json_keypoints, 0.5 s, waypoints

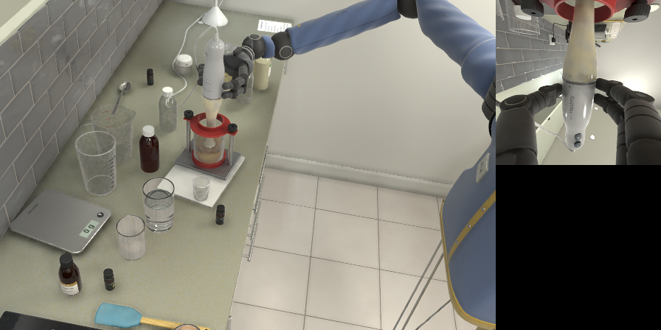R 811 -358 1191, 25 97 2, -97 25 -1, 53, tips 0 -38 176, 15 37 178, -15 37 178. Base. Camera 559 892 2022, 8 -75 -66, -98 -18 8
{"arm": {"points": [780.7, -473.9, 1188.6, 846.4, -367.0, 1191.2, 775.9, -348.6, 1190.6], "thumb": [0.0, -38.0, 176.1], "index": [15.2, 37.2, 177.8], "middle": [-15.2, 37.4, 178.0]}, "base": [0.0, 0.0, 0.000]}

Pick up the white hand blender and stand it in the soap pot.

{"arm": {"points": [780.9, -474.0, 1180.4, 839.6, -365.4, 1182.9, 783.1, -350.6, 1182.5], "thumb": [0.0, -6.5, 165.4], "index": [15.2, 13.3, 171.1], "middle": [-15.2, 11.9, 171.0]}}
